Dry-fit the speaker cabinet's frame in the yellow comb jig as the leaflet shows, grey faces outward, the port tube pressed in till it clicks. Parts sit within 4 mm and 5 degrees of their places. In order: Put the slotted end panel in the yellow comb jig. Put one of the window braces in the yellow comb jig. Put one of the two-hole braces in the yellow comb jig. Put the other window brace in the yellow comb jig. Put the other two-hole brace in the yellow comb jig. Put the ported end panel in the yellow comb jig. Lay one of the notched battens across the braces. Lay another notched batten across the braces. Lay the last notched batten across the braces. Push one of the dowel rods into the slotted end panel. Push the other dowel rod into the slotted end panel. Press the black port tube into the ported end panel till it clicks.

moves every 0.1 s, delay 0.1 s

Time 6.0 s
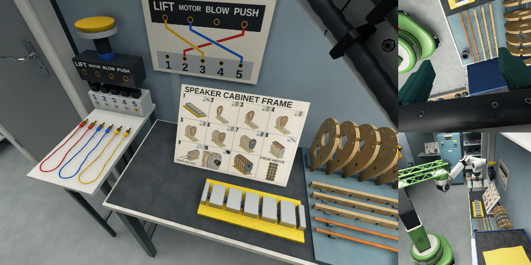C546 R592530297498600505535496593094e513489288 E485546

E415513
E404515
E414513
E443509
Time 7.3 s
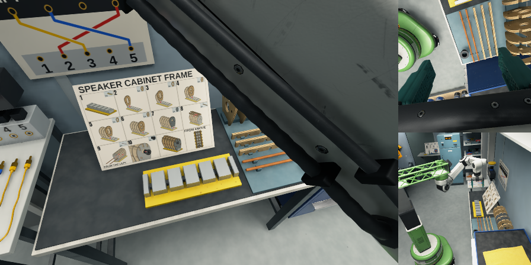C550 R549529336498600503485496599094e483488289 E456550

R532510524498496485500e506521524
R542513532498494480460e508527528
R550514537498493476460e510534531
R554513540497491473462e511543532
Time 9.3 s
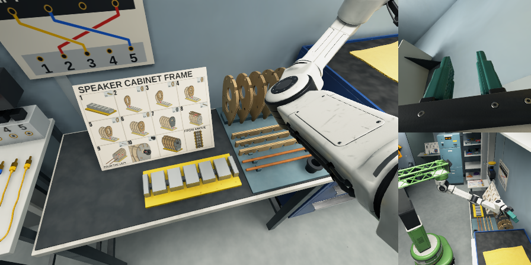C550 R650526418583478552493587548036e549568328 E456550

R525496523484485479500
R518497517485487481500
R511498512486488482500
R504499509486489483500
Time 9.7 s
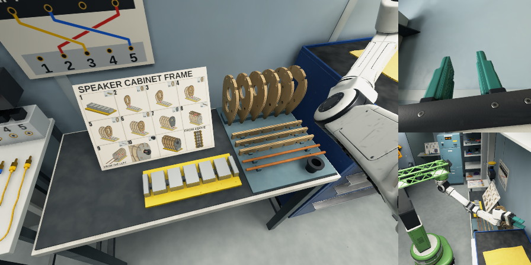C550 R660525427563470572513595528036e577573322 E456550

R498501507485488482500
R490502503483486479500
R482509497480483478500e545503466
R471513493478480480500e535504469
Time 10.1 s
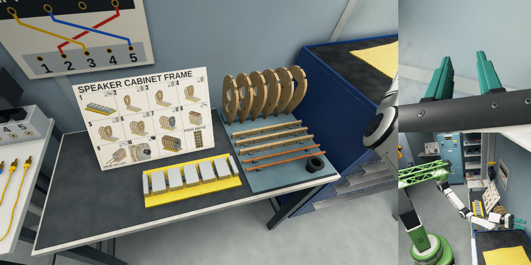C550 R659526430541474588537592510036e600574311 E456550

R464516489478478481500e529502472
R462520486477478483500
R458524485477477484500
R455527485476477484500
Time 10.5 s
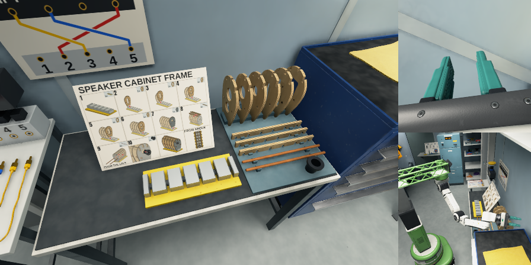C550 R645535424509499600560580496036e612576299 E456550

R453528486476477484500
R451529488476477485500
R450531489475478485500
R449532489475478484500
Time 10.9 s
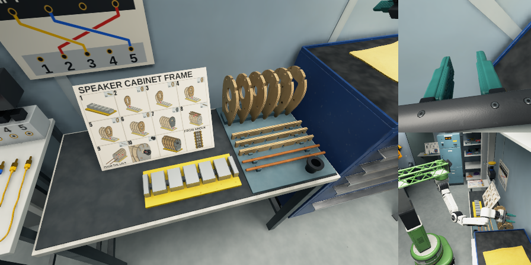C550 R626548418481534592578562493036e618573296 E456550

R449532488475479484500
R448532488475479484500
R448532488475480484500
R449532487475481483500
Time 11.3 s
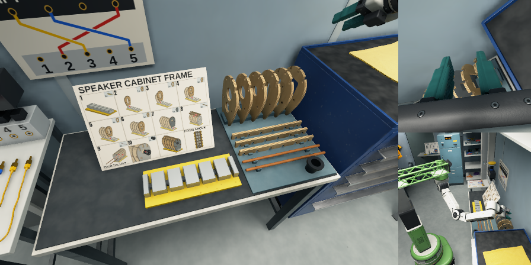C550 R604562413470569566592540500036e619563301 E456550

R451531487474482482500
R450530490474483482500
R450528493475485482500
R453526497477488482500
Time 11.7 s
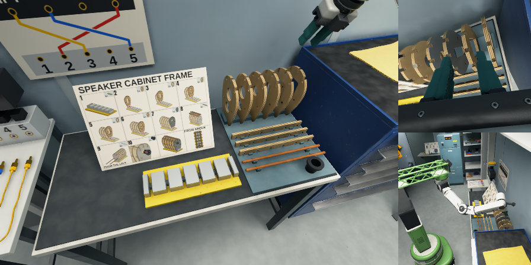C550 R583576408480594528598517514036e611552314 E456550

R461527499481491484500
R472533499486494489500
R483534499492496493500
R492527500497498497500
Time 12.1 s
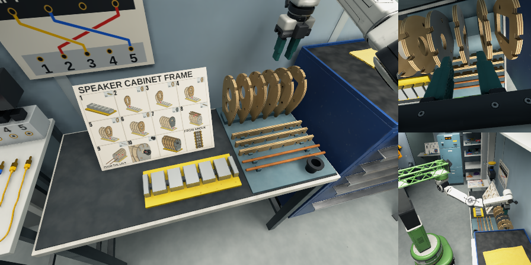C550 R569589408498600501597501524036e593543327 E456550

R497516500
R501507500500500500500
hold
R500499500
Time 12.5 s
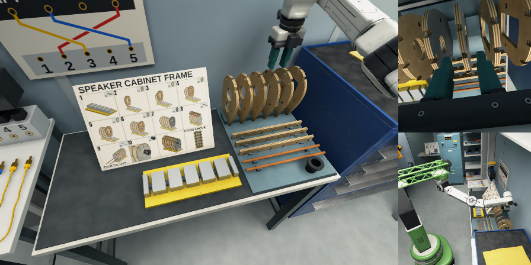C550 R567595408500600500597500525036e590546328 E456550

hold
R500502500
R500507500
R500513499
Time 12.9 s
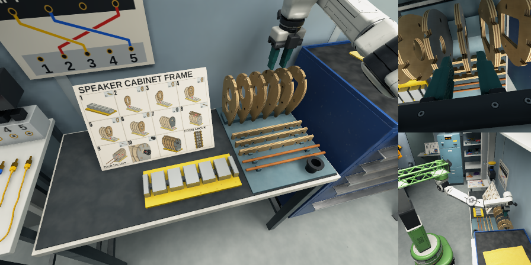C550 R567596408500600500597500525036e590546328 E456550

R499520499
R499525499
R499526500
R500523499500500500464e496514498
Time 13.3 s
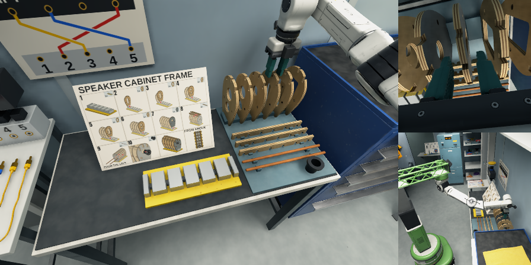C550 R567605408500600500597500525036e589550328 E456550

R500517499
R500510499
R500504500
hold
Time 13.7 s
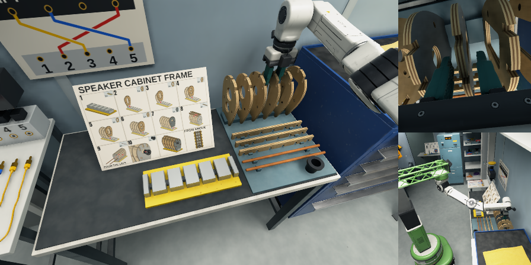C550 R567611407500600500597500525034e588554327 E456550

hold
hold
hold
hold
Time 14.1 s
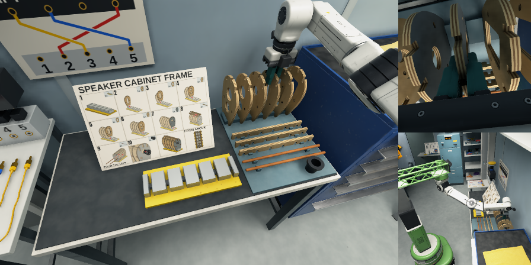C550 R567611407500600500597500525013e588554327 E456550

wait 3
R500499500
hold
hold
R500492500
R500483500
R501474495
R503470487
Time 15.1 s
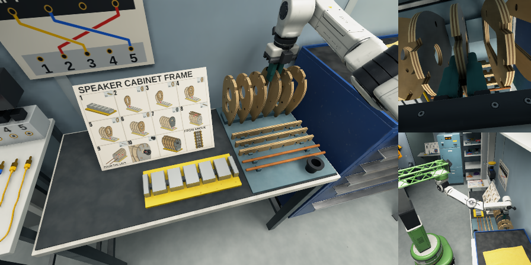C550 R567607407500600500597500525013e588553327 E456550

R507477471
R511488457
R513495449e547512465
R512496447e548499465
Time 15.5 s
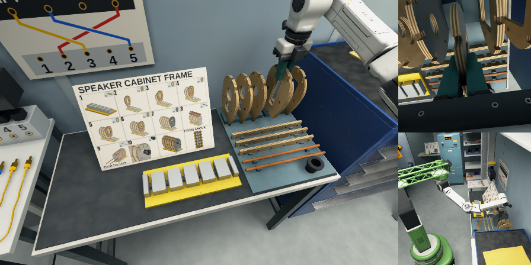C550 R570599394500600501597499525013e600556320 E456550

R511498445499498501500e546490465
R505498447499495501500e541485466
R494498453499488500500e528484476
R481500461499480500500e514492487
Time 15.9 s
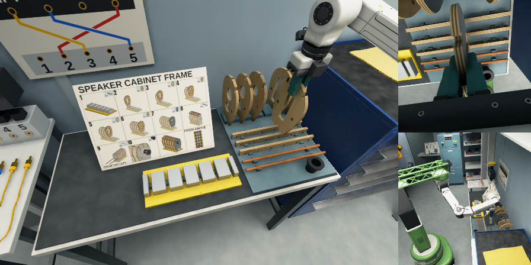C550 R574598371500600501595499530013e620553305 E456550

R468500472499473501500
R460500479499469500500
R455500482500467500500
R454501482500466500500
